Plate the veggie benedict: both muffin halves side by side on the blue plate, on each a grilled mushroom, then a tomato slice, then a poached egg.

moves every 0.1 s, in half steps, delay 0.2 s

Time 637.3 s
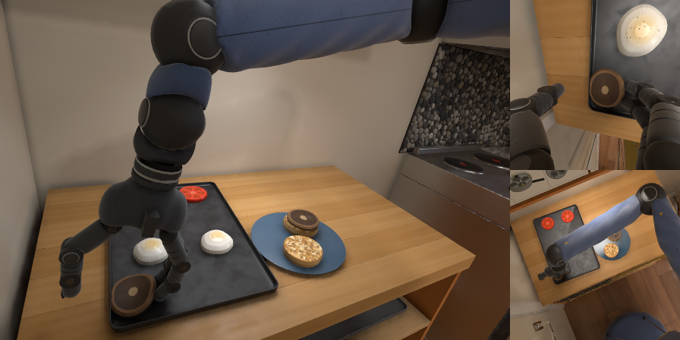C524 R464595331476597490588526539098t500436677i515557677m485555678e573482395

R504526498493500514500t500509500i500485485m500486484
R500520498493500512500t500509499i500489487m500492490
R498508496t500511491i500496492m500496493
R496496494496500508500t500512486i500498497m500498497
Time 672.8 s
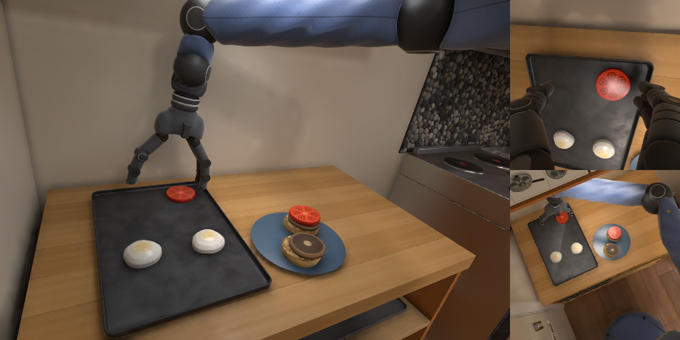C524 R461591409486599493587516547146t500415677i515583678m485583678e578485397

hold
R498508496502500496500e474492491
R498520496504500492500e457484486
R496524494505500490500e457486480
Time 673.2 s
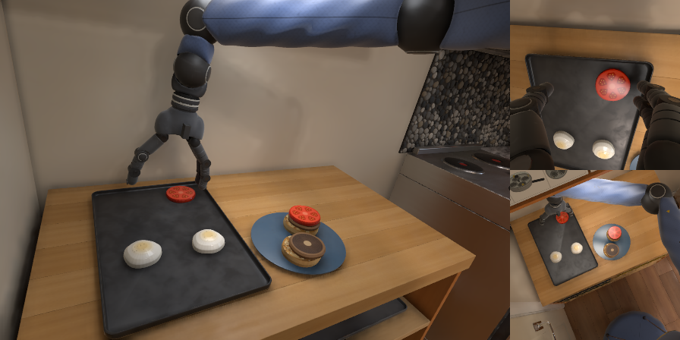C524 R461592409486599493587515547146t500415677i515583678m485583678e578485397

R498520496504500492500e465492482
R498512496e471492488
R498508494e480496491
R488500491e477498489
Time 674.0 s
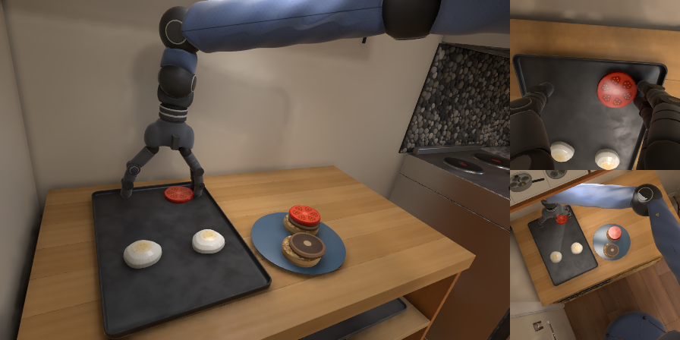C524 R457598407492600496588509547146t500415677i515583678m485583678e567480392

R440496465
R434496462
R432496460
R436496462
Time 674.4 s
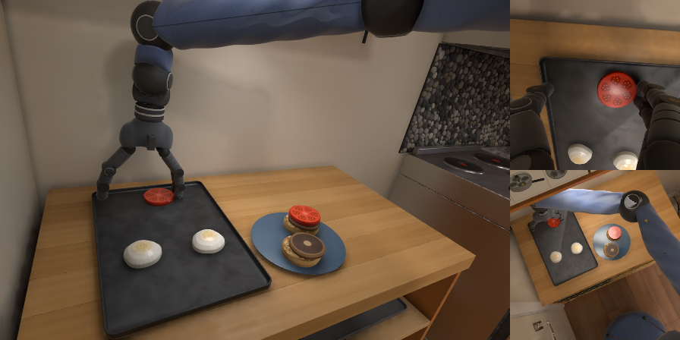C524 R443598400493600495588509547146t500415677i515583678m485583678e553481384

R440496465
R450496469
R457496474
R469496482
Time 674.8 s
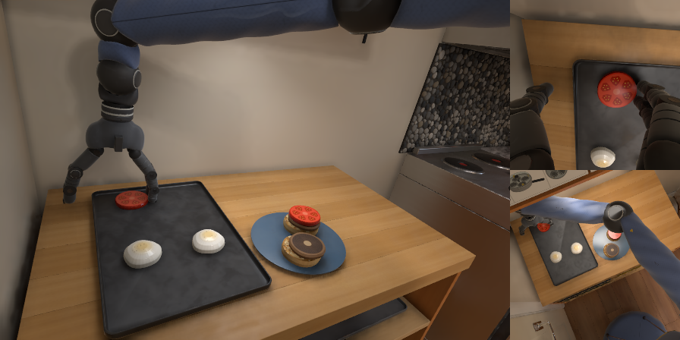C524 R432598394493600495588509547146t500415677i515583678m485583678e542482376

R477496485
R487496489
R492498492
R498500496
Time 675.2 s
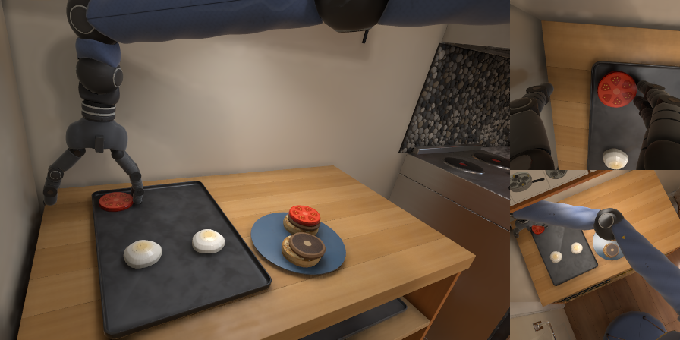C524 R425598390493600495588509547146t500415677i515583678m485583678e534482369

R500500496
R502500496
hold
hold
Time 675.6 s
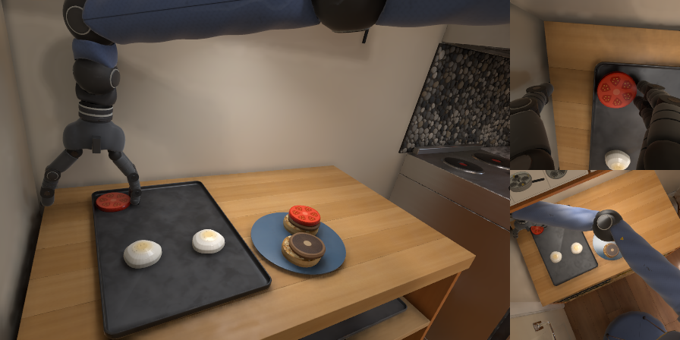C524 R424599390493600496588509547146t500415677i515583678m485583678e533483367

R500496496498500506500t500510500i500491500m500491500
R500492496495500510500t500513500i500488500m500487500
R508494500495500510500t500511500i500487501m500486501
R512496501495500510500t500506500i500487501m500486501
R516496503493500510500t500504500i500487500m500486501
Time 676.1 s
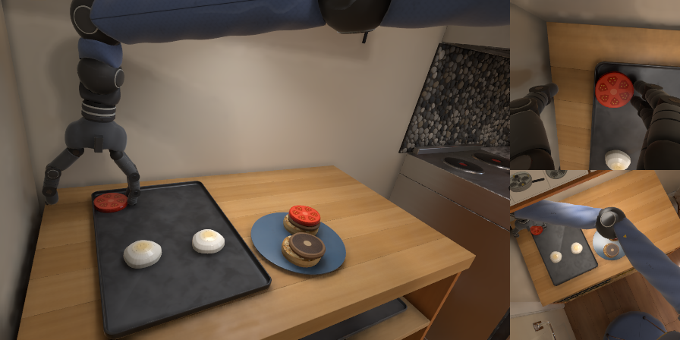C524 R425598390489599494587513547125t500427677i515574678m485574677e538483372

R516498505493500512500t500504500i500488500m500487501
R516498505493500512500t500505500i500488500m500487500
R516498505493500512500t500507499i500488500m500487500
R516504503493500512500t500508499i500488500m500487500
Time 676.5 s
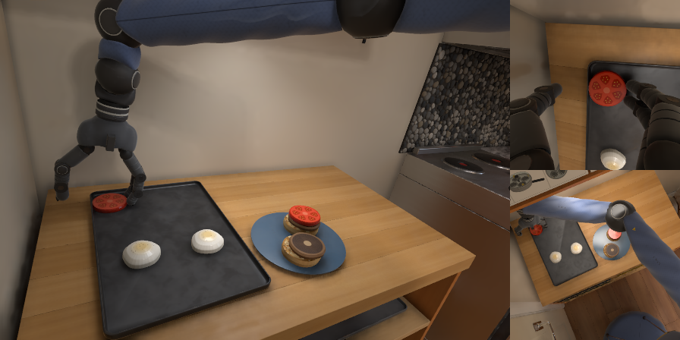C524 R427597391483598491587519546109t500431677i515562678m485564678e544483377

R514508505493500514500t500509500i500488499m500487499
R512518503493500514500t500509500i500488493m500487494
R508526500493500514500t500509501i500488489m500487490
R504526498493500512500t500509500i500486484m500486485
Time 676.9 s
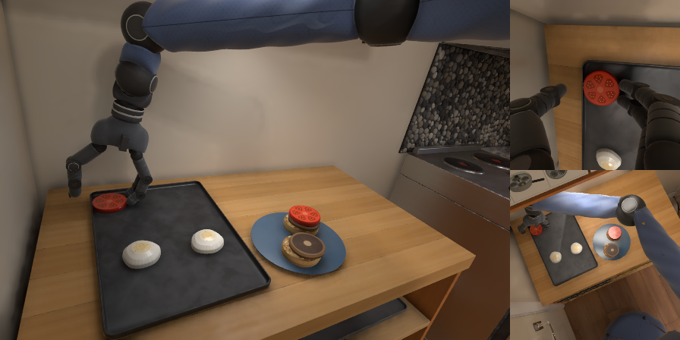C524 R431597393476596487585527545082t500442677i515547676m485547675e556486385

R500518496495500510500t500511495i500495493m500494493
R498506494495500510500t500512490i500496494m500495494
R496494494495500510500t500512485i500498498m500498498
R494494492496500508500t500510490i500499499m500499499
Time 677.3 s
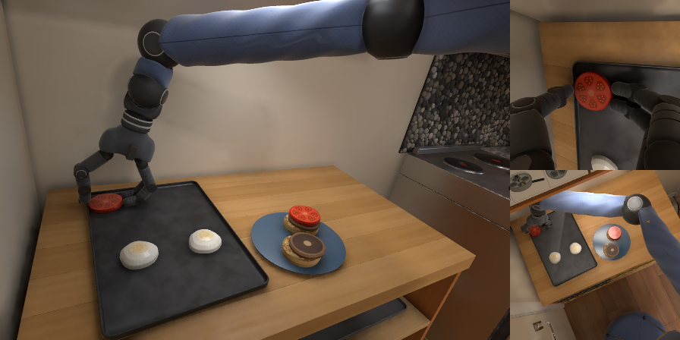C524 R431601393470594484583534544057t500456672i515535662m485536662e561490387

R494492494496500508500t500502501i500499498m500498498
R494492494498500508500t500495507i500498499m500497499
R496494496498500506500t500497502i500499499m500498499
R496496494t500504492
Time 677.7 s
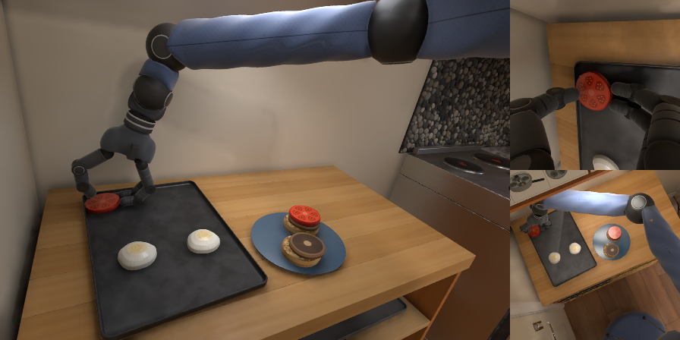C524 R430600393465592482581539543049t500462667i515533660m485534660e564492389

Rt500503494i500499500
Rt500502495i500500501
Ri500499500
R500496498500500502500
